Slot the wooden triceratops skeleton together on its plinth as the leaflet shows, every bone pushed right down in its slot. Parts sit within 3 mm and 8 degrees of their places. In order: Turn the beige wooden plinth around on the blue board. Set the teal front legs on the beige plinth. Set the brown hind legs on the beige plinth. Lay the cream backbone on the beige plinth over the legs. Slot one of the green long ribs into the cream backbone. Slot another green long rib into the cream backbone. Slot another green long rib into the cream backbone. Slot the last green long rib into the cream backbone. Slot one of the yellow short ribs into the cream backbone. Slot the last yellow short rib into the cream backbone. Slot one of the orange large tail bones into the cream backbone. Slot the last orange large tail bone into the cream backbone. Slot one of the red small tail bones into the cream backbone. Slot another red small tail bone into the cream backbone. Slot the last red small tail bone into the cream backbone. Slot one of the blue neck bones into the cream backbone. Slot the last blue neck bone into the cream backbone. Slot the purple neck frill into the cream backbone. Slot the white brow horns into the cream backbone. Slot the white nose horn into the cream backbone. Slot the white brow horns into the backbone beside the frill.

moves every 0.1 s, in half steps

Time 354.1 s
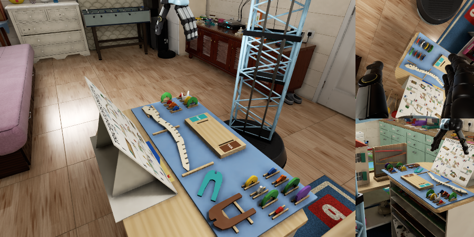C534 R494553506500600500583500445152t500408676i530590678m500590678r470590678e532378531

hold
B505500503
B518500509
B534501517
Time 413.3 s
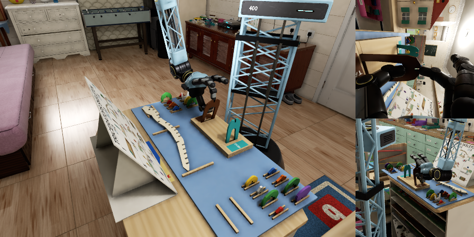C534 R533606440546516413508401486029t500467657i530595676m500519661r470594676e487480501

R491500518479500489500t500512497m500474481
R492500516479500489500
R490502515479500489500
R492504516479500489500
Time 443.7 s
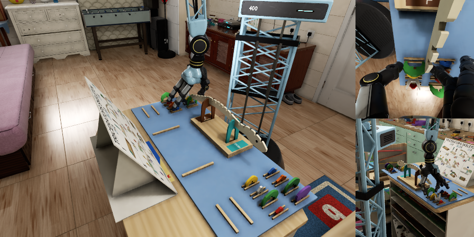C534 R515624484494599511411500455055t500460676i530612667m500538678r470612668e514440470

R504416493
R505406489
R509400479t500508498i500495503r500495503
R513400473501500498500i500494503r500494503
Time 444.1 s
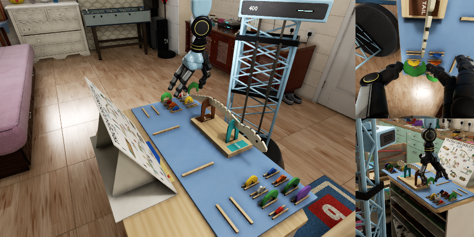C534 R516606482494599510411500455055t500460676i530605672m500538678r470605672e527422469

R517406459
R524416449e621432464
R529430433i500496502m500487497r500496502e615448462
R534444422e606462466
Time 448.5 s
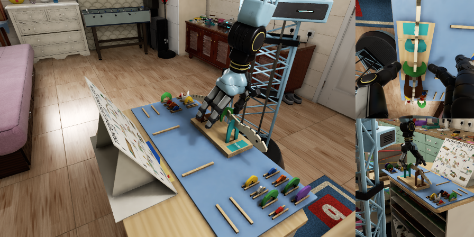C534 R543606421493599509412498453068t500453676i530608670m500545678r470608670e580428430

R500496500i500518487r500518487
R499480502
R496464507i500508493r500508493
R484458521
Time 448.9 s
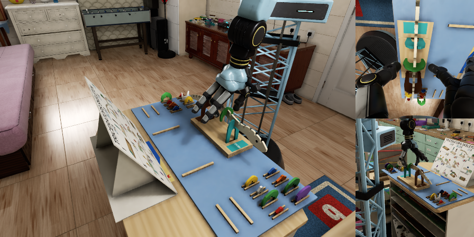C534 R542602421493599509412498453068t500453676i530622659m500545678r470622659e581425432

R471462538498500499500
R452472559498500496500r500502499
R438480574498502496500i500501499
R432490582497502498500
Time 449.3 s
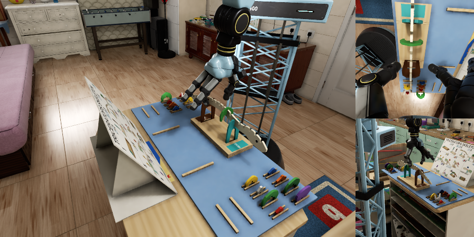C534 R532597434495600508411499454068t500453676i530624657m500545678r470625657e571418441

R434498583497500498500
R432502582
R431504584498500496500
R431506584
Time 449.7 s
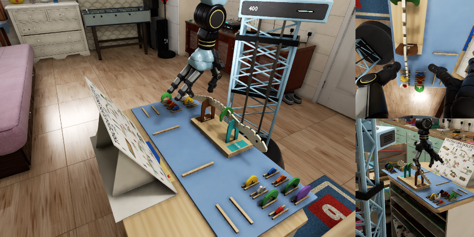C534 R520597450496600506412499453068t500453676i530625657m500545678r470625657e551416453

R431508584
R433512585498500499500
R434514583497500498500
R433516585
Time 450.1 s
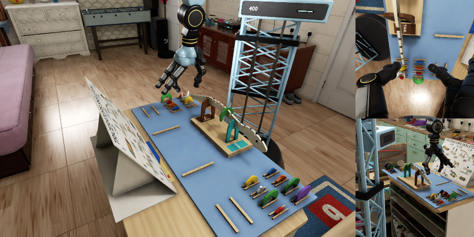C534 R506600468498600504412500453068t500453676i530625657m500545678r470625657e534417468

R431516584497502498500
R433520581
R435524582497500498500
R435530582
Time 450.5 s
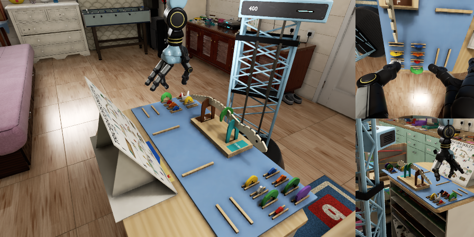C534 R493604484499600502412500453068t500453676i530625657m500545678r470625657e519421484

R437534578497500498500
R446540568
R456546553
R475548531497500501500
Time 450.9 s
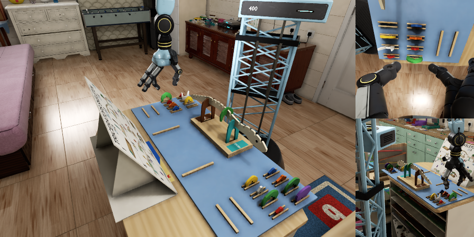C534 R483613497501600501412501453068t500453676i530625657m500545678r470625657e507429498

R490544512
R498526503
hold
hold
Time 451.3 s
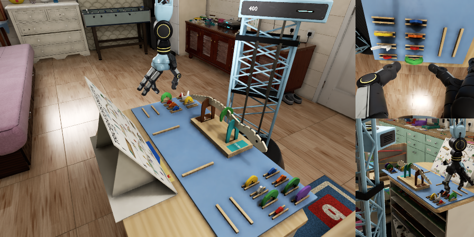C534 R482617498500600500412500453068t500453676i530625657m500545678r470625657e502434501

hold
hold
R499518502
R501538503498500499500
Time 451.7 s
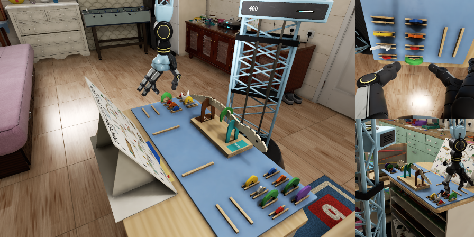C534 R482619498500600500412500453068t500453676i530625657m500545678r470625657e502435501

R501550503
R499548502
R502538501
R503526499
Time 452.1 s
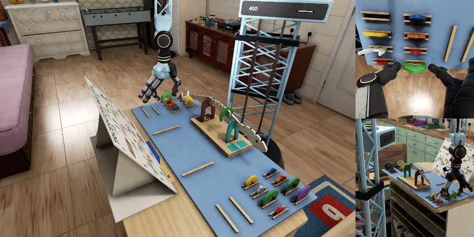C534 R483628498501600500412501453068t500453676i530625657m500545678r470625657e497444502

R498512499
hold
R500500500
Rt500502500m500498500
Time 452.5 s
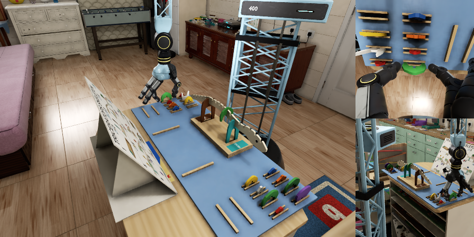C534 R482629498501600500412500453068t500453676i530625657m500545678r470625657e496445502

Rt500505500m500495500
hold
Rt500505500m500495500
Rt500505500m500495500
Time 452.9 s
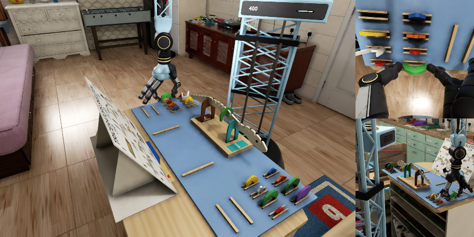C534 R482629498501600499412500453058t500458676i530625657m500540678r470625657e496445502

Rt500505500m500495500
Rt500501500m500498500
Rt500503499i500497503m500494499r500498502
Rt500506499i500494505m500489498r500494505
Rt500508498i500493506m500487497r500493506
R500498500t500509498i500492506m500487497r500492506
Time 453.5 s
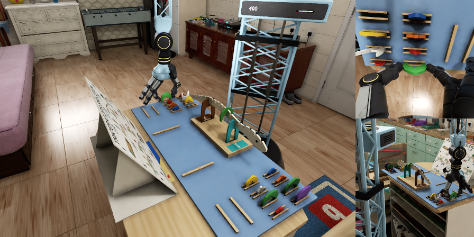C534 R482629498501600500412500453055t500459676i530620661m500538678r470620661e496445502

R500488500i500492506r500492506
R502474497i500492506r500492506
R510454488i500492505r500492505
R522442474i500492505r500492505
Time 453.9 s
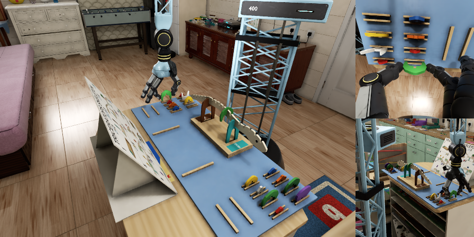C534 R483625497500600499412500453055t500460676i530610668m500538678r470611668e499441502

R539434454i500492505r500492505
R552434438i500492505r500492505
R560438427i500492504r500492504
R562444426t500508499i500493504r500495502
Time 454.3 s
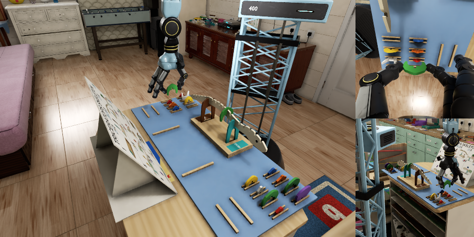C534 R492612486500600499412500453055t500460676i530601674m500538678r470601674e509428492

R563448424
R563448422i500496502r500496502
R565452418
R566454417503500499500
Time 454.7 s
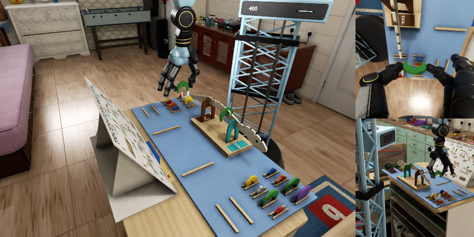C534 R505601470500600499412500453055t500460676i530595676m500538678r470596676e524418480

R566458417
R566460417
R568464418
R566466417
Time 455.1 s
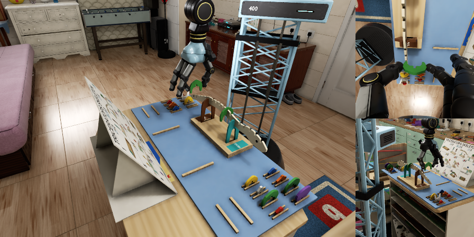C534 R518593454500600500411500453055t500460676i530594677m500538678r470595677e541411466

R567472415e592482443
R570478414
R571488417
R566500421
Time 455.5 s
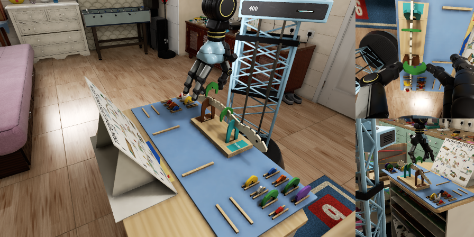C534 R531588436500600500412500453055t500460676i530594677m500538678r470595677e559409455

R553518437
R538534453
R521546475
R508546491
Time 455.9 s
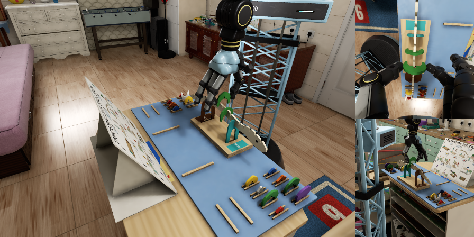C534 R540594426500600501412501453055t500460676i530594677m500538678r470595677e565414446

R503532499
hold
R500500500
hold
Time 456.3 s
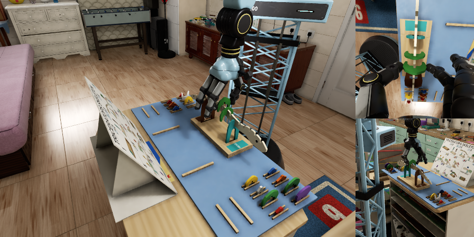C534 R540598426500600501412500453055t500460676i530594677m500538678r470595677e563417445

hold
hold
R502504501497500501500
R502508501497498501500
